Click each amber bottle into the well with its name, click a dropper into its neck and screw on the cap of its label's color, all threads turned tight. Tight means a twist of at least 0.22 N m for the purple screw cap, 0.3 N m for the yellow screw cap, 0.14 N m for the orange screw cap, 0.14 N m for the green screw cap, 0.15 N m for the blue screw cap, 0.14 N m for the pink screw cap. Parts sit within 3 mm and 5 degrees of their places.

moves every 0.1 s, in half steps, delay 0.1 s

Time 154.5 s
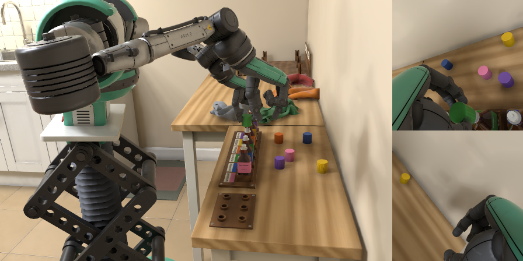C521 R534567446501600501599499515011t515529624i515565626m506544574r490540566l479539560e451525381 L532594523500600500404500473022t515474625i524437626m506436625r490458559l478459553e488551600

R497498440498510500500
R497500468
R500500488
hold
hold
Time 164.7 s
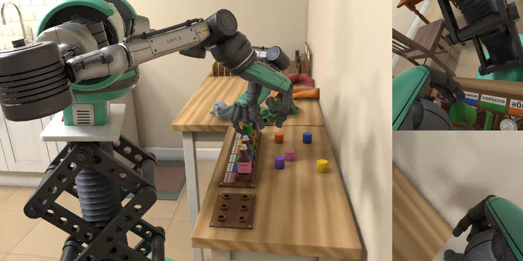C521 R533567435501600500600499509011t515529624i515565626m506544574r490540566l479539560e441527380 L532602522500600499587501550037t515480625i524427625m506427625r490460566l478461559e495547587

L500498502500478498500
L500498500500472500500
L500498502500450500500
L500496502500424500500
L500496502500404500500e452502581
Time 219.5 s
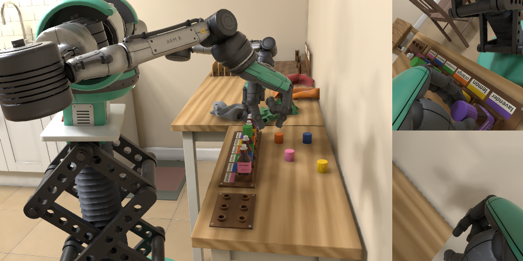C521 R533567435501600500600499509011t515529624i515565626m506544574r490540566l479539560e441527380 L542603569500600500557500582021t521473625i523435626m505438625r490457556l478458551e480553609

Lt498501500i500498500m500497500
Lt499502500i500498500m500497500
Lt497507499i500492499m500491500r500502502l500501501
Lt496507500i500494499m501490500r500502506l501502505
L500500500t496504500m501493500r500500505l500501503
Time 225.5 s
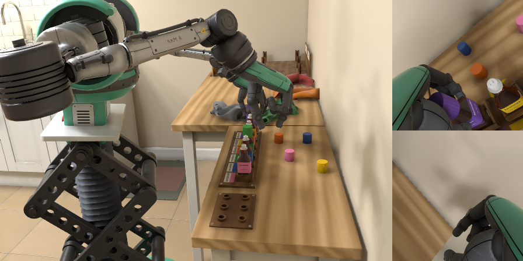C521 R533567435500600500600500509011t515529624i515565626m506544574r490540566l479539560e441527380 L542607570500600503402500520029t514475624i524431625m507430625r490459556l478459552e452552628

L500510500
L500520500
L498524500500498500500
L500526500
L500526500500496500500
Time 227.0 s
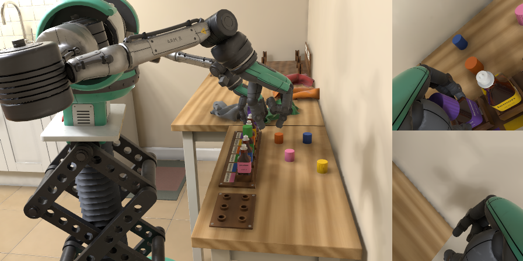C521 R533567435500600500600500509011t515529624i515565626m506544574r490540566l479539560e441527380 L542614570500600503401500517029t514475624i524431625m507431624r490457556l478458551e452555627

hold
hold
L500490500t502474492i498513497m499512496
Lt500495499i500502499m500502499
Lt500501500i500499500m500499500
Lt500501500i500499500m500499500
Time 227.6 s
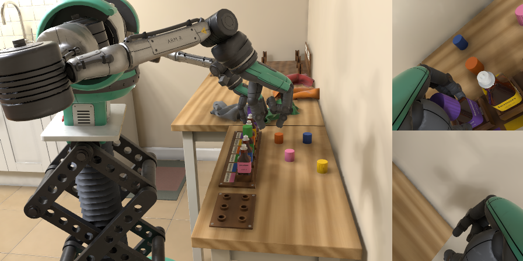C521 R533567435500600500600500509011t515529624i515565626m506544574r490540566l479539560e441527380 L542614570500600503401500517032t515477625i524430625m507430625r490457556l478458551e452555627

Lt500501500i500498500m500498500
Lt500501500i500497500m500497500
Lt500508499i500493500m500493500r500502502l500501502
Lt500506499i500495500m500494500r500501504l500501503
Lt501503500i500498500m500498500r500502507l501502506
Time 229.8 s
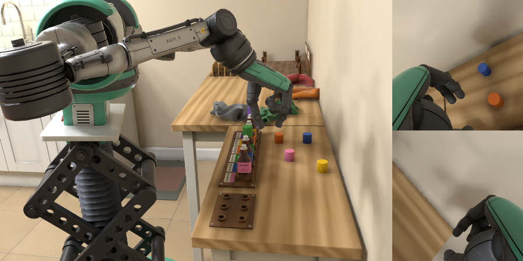C521 R533567435501600500600499509011t515529624i515565626m506544574r490540566l479539560e441527380 L554592561500600501400500494040t515480624i523426625m506425625r490459566l478461560e466553621

L541594471500460500500r500501500
L522588484500468498500
L508570494500478496500
L502552496500486498500
L500532500500492498500
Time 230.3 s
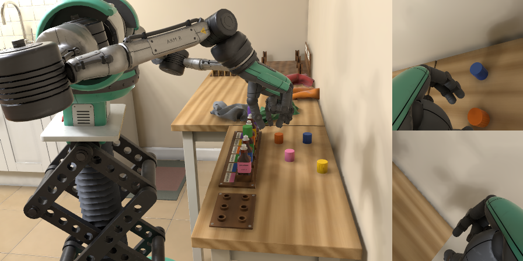C521 R533567435501600500600499509011t515529624i515565626m506544574r490540566l479539560e441527380 L562612556500600500406500467041t515481624i524425625m506425625r490460566l478461560e475564606

L500514500
hold
hold
hold
L500512500
L500524500
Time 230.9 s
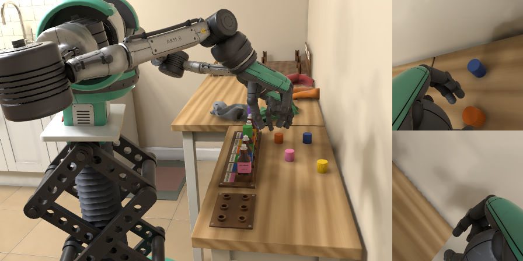C521 R533567435501600500600499509011t515529624i515565626m506544574r490540566l479539560e441527380 L562615555500600500407500464041t515481624i524425625m506425625r490460566l478461560e475566604

L500534500
L500536500e498504494
L500532500
L500522500500500500500
L500512500
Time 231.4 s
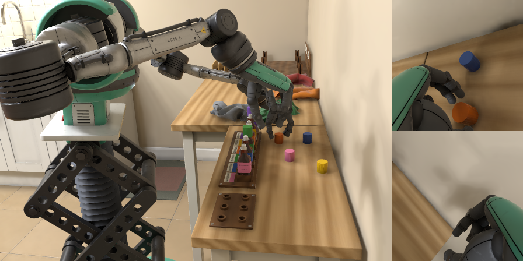C521 R533567435501600500600500509011t515529624i515565626m506544574r490540566l479539560e441526380 L563623555500600500407500464041t515481624i524425625m506425625r490460566l478461560e474567603

L500504500
hold
Lt500497500i500503500m500502500
Lt500495500i500505500m500504500
Li500505500m500504500
Lt500496500i500505500m500504500
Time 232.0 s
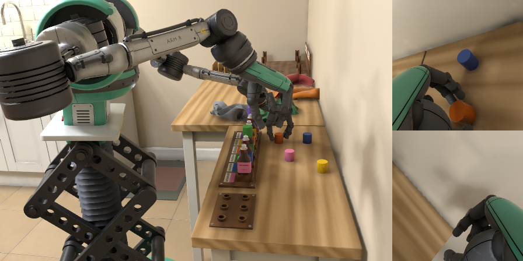C521 R533567435501600500600500509011t515529624i515565626m506544574r490540566l479539560e441526380 L563624555500600500407500464035t515478624i524429625m506428625r490460566l478461560e474568603

Lt500496500i500505500m500504500
Lt500496500i500505500m500504500
Lt500496500i500505500m500504500
Lt500496500i500505500m500504500
Lt500501500i500501500m500504500
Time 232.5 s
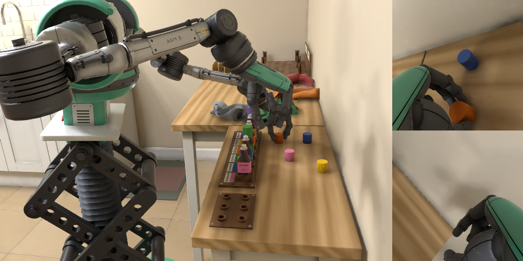C521 R533567435501600500600499509011t515529624i515565626m506544574r490540566l479539560e441526380 L563624555500600500407500464024t515474625i524435626m506434625r490460566l478461560e474568603

Lm500502500
Lt500494499i499503499r500500499l501500499
Lt501491498i499504499r500500497l501499498
Lt500493498m500500499l501500497
Lt501494499m500501499r500500497
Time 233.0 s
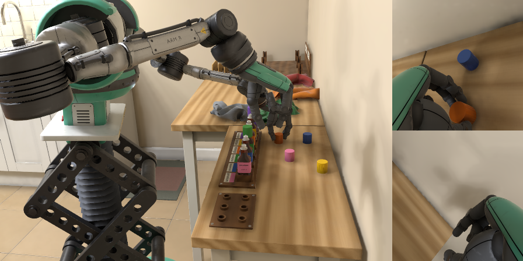C521 R533567435501600500600500509011t515529624i515565626m506544574r490540566l479539560e441526380 L563624555500600500407500464023t515473624i524436626m506435625r490460565l479461558e474568603

Lr500499498l500500498
Lt501495499r500499498
hold
hold
L500482500
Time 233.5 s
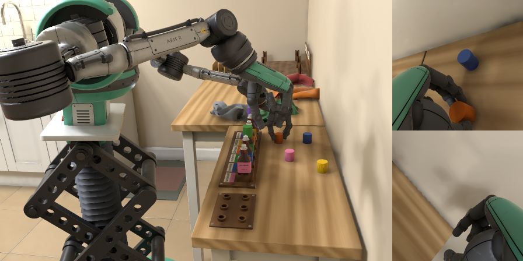C521 R533567435501600500600500509011t515529624i515565626m506544574r490540566l479539560e441526380 L563624555500600500407500464023t515473624i524436626m506434625r490459562l479461556e474568603

L498460500r500499499l500499499
L494432496i500504499
L486416492r500499499
L470398481t501494499m500502499r500500499e508474518
L449394469i499505499l501500499e508474516
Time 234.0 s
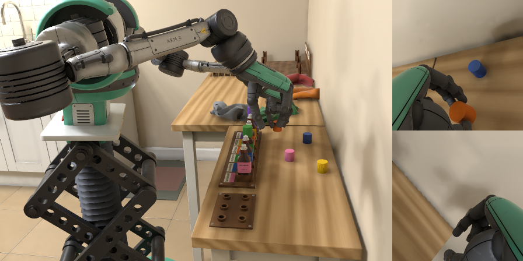C521 R533567435500600500600500509011t515529624i515565626m506544574r490540566l479539560e441526380 L561610554500600500407500464023t515473624i524436626m506434625r490458561l478460555e475565605

L427408456r500500499e506482510
L413428448
L413458448
L423482452
L443504463
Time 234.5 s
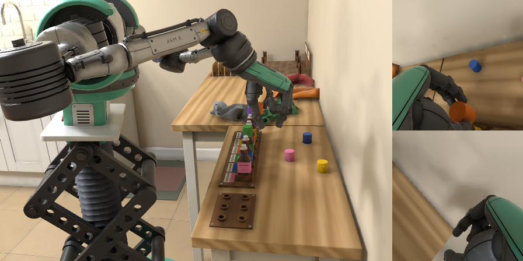C521 R533567435501600500600499509011t515529624i515565626m506544574r490540566l479539560e441527380 L542592543501600500407501464023t515473624i524436626m506435625r490459560l479460554e475562607

L461514475
L480514488
hold
hold
hold
L502510498
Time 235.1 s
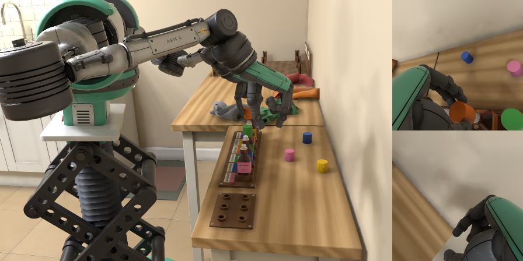C521 R533567435501600500600499509011t515529624i515565626m506544574r490540566l479539560e441527380 L535594539500600500407500464023t515473624i524436626m506435625r490459560l479460554e475565605

L502520498t501495499i499504499m500501500
L500528498
L500528500i500503499l500500501
L500526500r500500501
L500522500500504500500t501496499
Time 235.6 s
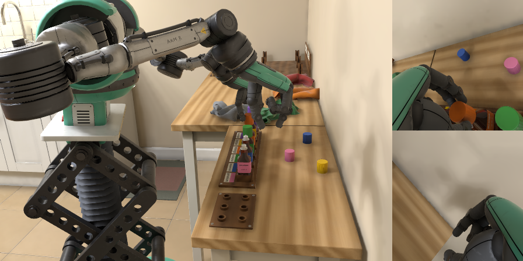C521 R533567435501600500600500509011t515529624i515565626m506544574r490540566l479539560e441527380 L536599538500600500407500464023t515473624i524436626m506434625r490459560l479460554e474566605

L500512500498518500500e490490518
L500502500498536500500r500500501l500500501e485480534
L500498500498556500500
L498500500498572500500
L500500500498580500500
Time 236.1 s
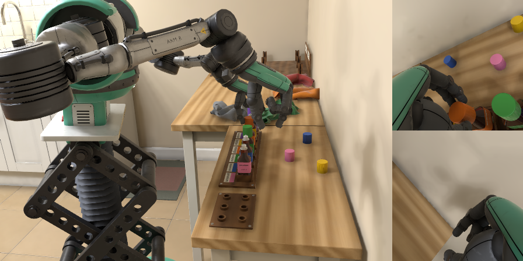C521 R533567435500600500600500509011t515529624i515565626m506544574r490540566l479539560e441527380 L536602539500600500400500492023t515474624i524436626m506435625r490459561l478460556e470564610

L498500500498582500500
L498498500498582500500
L500500500498584500500
L500500500498584500500
L500500500498582500500
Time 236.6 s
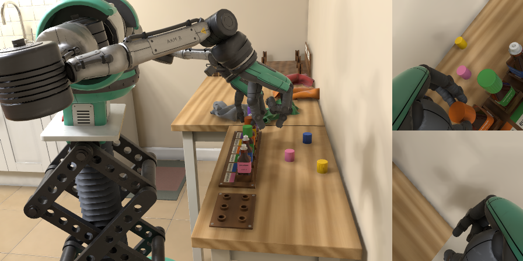C521 R533567435501600500600499509011t515529624i515565626m506544574r490540566l479539560e441527380 L536602538499600500420499560023t515474624i524436626m506435625r490459562l478460556e465556620

L498500500498582500500
L498500500498584500500
L500498500498584500500
L500500500498584500500
L500500500498584500500e547500461
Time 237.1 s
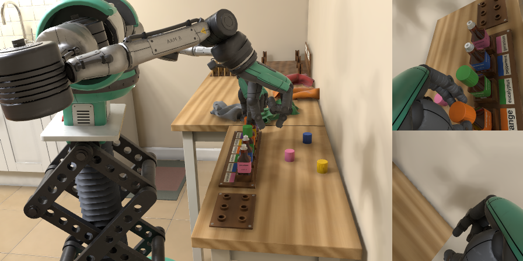C521 R533567435501600500600499509011t515529624i515565626m506544574r490540566l479539560e441527380 L536602538500600500478500598023t516474624i524436626m506435625r490459562l478460556e469554618

L500500500500584500500
L500498500500584500500
L500500500500584500500
L500500500500582500500
L500498500500578500500
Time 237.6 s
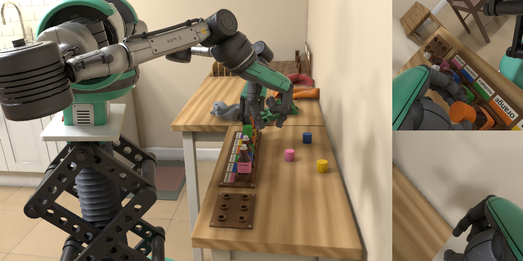C521 R533567435501600500600499509011t515529624i515565626m506544574r490540566l479539560e441527380 L535602538500600499548501588023t516474624i524436626m506435625r490459562l478460556e481554607

L500500500500568500500
L500500500502552500500t499497500i499503499
L500498500502530498500t500499500i500501500m501500500
L500498500502512498500t500501500i500499500m500499500
L500500500500504500500t500501500i500499500m500498500
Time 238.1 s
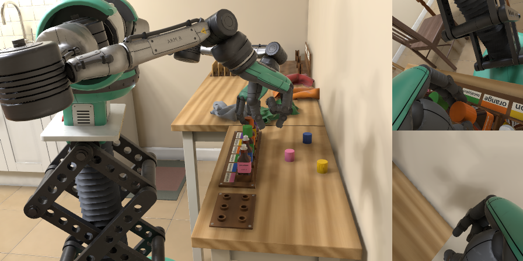C521 R533567435500600500600500509011t515529624i515565626m506544574r490540566l479539560e441527380 L535602538500600500581500558024t516474625i524435626m506435625r490459562l478460556e489552595

L500500500t500502500i500498500m499498500
Lt500503500i500497500m500497500
Lt499505500i500493500m500495500r500500501l500500501
Lt499503500m500495500r500500502l500500502
Lr500501503
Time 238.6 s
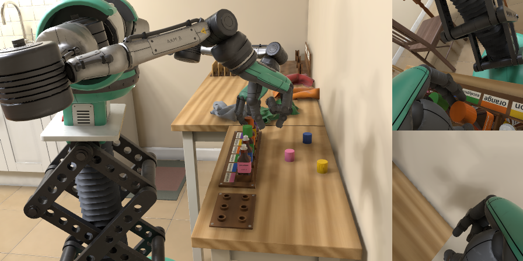C521 R533567435500600500600500509011t515529624i515565626m506544574r490540566l479539560e441527380 L535602538499600500582501557033t516478625i524430626m506430625r490459562l478460556e490552595

Lm500498500r500501503
L500498502500490500500t499499500i499500500m501500500r500500502l500500501e496494512
L500498502502472498500r500500501
L500498502502450498500m500501500r500500501
L498498502500428500500i500501500l501501501
